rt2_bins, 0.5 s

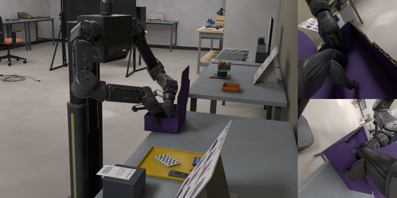R 414 -76 854, 33 10 -94, -34 94 -2, 4, tips 11 28 103, 17 44 104, 4 44 102, -10 43 100, -23 45 92. L 394 31 835, 1 0 -100, -40 92 -1, 65, tips 13 -1 105, 18 -78 105, 3 -80 105, -10 -78 102, -23 -78 90. Base. Camera 1200 -1564 1458, -48 84 -27, 87 50 2

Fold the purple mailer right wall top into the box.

0 128 128 122 124 126 129 255 131 129 127 128 128 128 128 128 128 128 128 128 128 128 128 128 128 128 128 128 128 18 128 128 128 128 128 128 129 129 127 128 128 128 128 128 128 128 128 128
